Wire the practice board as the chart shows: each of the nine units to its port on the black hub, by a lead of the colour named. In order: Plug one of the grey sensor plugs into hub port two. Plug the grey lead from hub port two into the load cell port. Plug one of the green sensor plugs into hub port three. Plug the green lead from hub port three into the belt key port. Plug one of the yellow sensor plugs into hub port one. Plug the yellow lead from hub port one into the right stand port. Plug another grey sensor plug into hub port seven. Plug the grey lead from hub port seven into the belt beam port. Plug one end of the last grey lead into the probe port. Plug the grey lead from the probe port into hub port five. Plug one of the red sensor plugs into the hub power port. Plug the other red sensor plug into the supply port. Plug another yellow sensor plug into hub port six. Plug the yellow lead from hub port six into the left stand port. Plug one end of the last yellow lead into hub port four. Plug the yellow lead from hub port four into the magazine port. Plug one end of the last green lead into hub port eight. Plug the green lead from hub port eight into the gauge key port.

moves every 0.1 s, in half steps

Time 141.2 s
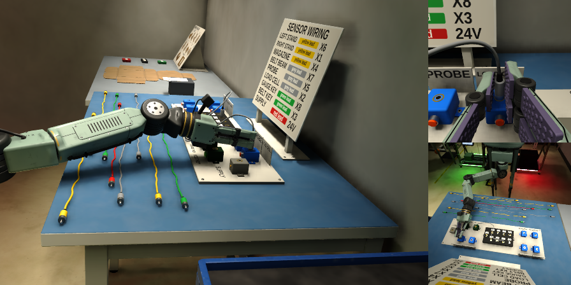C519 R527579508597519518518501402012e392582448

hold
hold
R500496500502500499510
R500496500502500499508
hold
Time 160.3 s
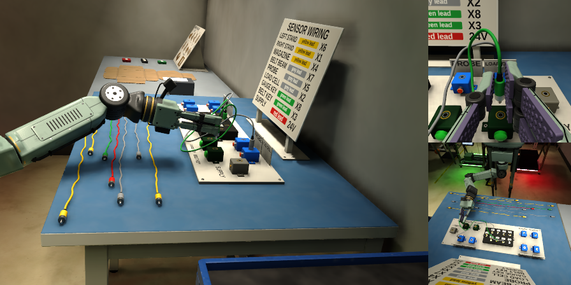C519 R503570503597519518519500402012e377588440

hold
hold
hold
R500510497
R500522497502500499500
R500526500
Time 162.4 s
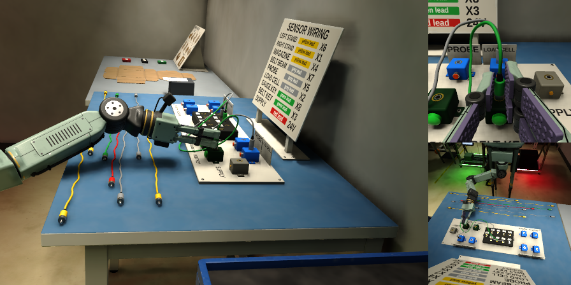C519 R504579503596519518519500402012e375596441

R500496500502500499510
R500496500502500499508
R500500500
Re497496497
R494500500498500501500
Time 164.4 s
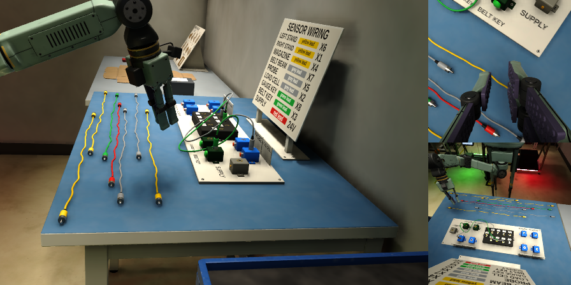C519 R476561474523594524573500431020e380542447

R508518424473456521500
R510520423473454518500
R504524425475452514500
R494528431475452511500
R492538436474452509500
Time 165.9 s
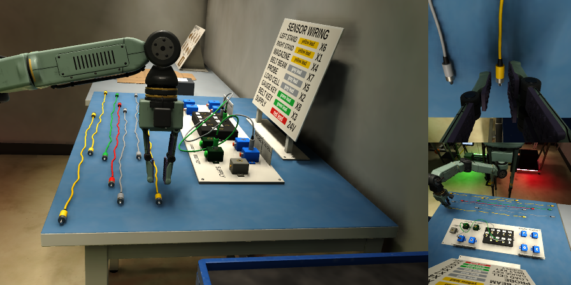C519 R478582447503599484598500519020e389545452

R501514502
R500528503500502500500
R498536501
R500532500
R500524500
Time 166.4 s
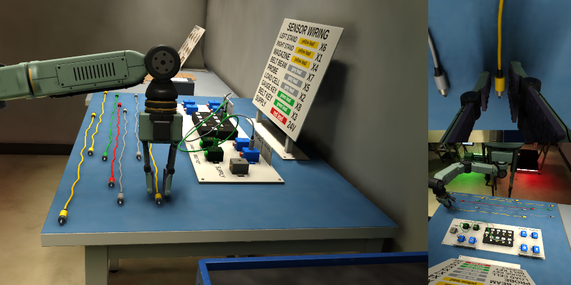C519 R478589447503599483598500519020e388548450

R500516500
R500508500
hold
hold
R500500500500500500480
hold
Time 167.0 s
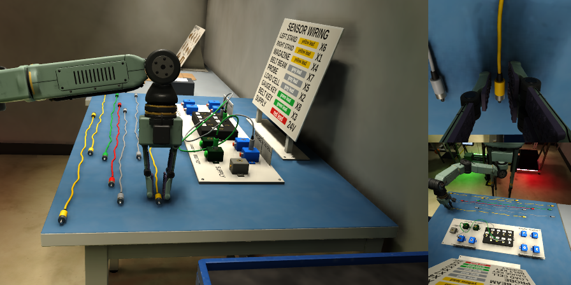C519 R478591447503599483598500518020e388549450

hold
hold
hold
hold
R500498500
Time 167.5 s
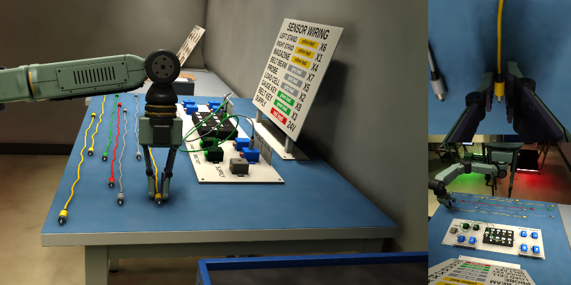C519 R478591447503599483598500518012e388549450

R500482500501502502500
R500462503503506500500
R500440513506518500500
R505428530508530501500
R510432563511538501500
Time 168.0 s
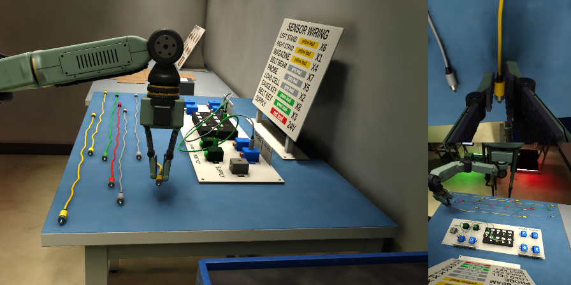C519 R479579450501599488600500506011e391544454

R513438595511546501500
R514450612513548500500
R514458617514548498500
R511464614515548495500
R513466616515548493500
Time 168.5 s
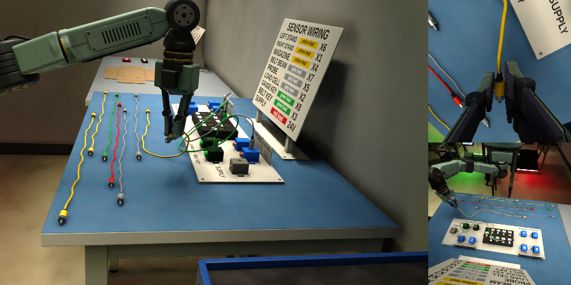C519 R482567475499600498595500468011e399538465

R514468620515548493500
R512472621515548493500
R511472620515548490500
R511472620515548487500
R512474619515546484500
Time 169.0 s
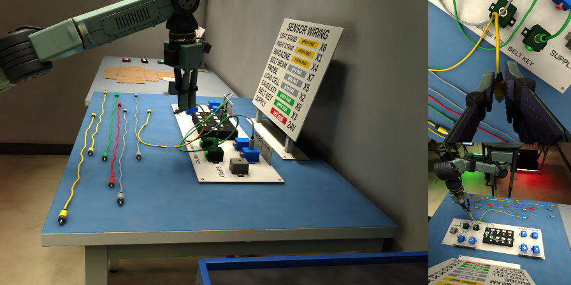C519 R486558511511599510568500427011e403533473

R512476621516546481500e507494518
R511476623514544477500e518512518
R511478620513540473500e524522519
R512480621517536467500e528528521
R512484621516530463500e529528525
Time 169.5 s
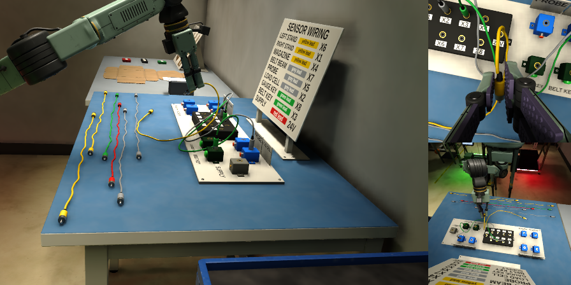C519 R489552544538592513535499406011e408536479

R512488621514524459500e528524529
R515490624513518454500e530524538
R519498621514512451500e532532541
R525510618512508450500e529528543
R537534608511504448500e527534537
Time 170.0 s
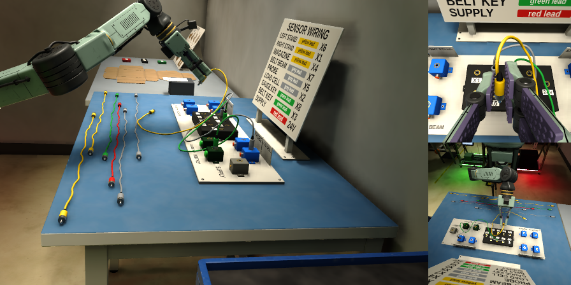C519 R494551577574566514519500402011e416542490

R545556586509502450500
R546572553511500448500e518548506
R542576524509500450500e514556488
R531564505509498458500e511558485
R521550500507498468500
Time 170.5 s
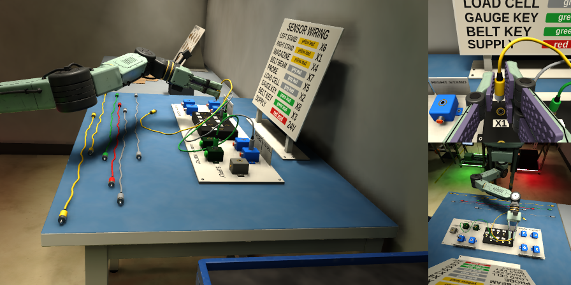C519 R505567590595527518519500402011e421555492

R511526498503500482500
hold
hold
R502502499
hold
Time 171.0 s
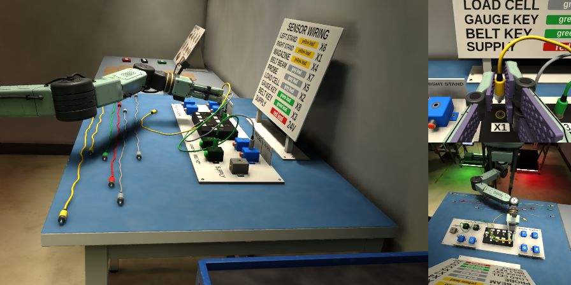C519 R506570590596519519519500402011e422559492

hold
hold
R500510497
R500522497499500498500
R500526497
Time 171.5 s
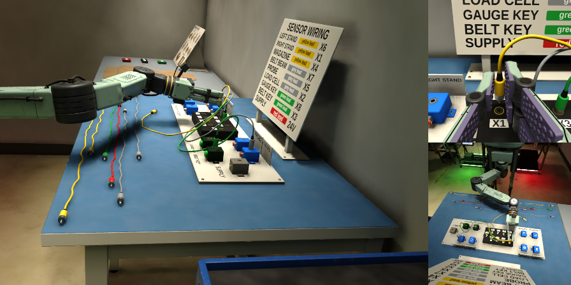C519 R506573590597518518519499402011e422561492

R500524500
R500520500
R500518500
R500518500
R500518500
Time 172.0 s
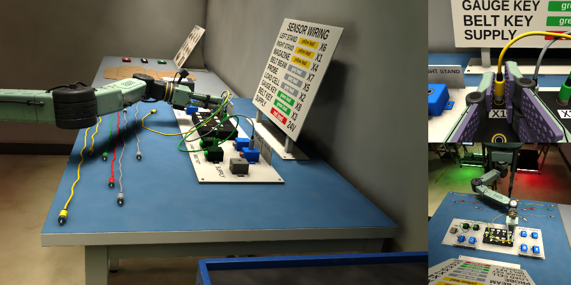C519 R506577590597517518519500402011e422564491

R500522500e499494498
R502526499e500492503
R502524499e499494498
hold
hold
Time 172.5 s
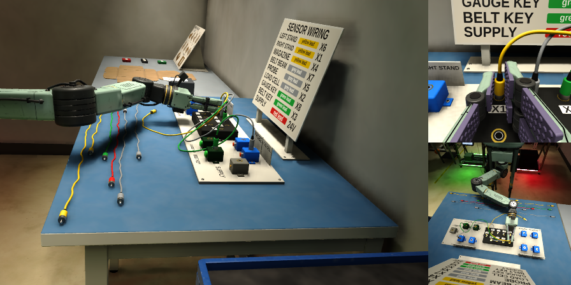C519 R506579590597516519519499402011e422563491

hold
R503506500
R501498502
R501496502
hold
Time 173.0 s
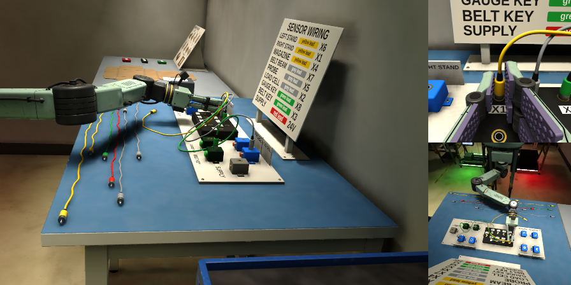C519 R506579590597519518519499402011e422562492

hold
R500498500500500500510
R500498500502500499508
hold
hold
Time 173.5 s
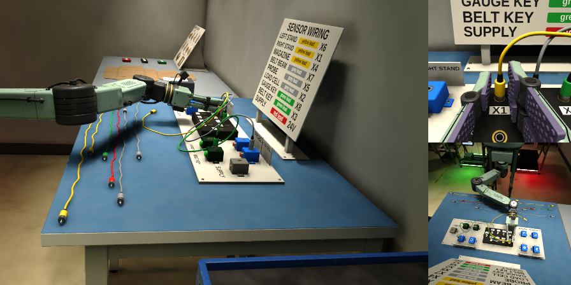C519 R506578590597518518519500402019e422562492

R496498498498500501500
R487496498498502504500
R479492497499510508500
R469490498499522514500
R461484497498532523500
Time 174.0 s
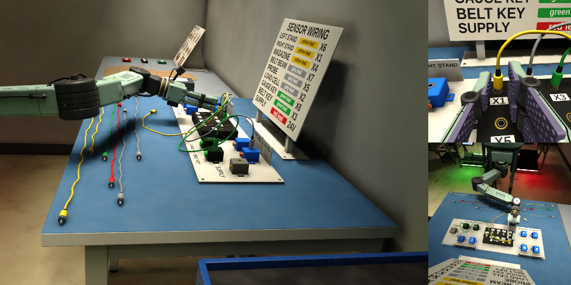C519 R502577589596524511511500401019e423559495

R452478496499538527500
R449472496501540531500
R451468498503542531500
R454464495506544532500e497452579
R456462495506544532500e487440574
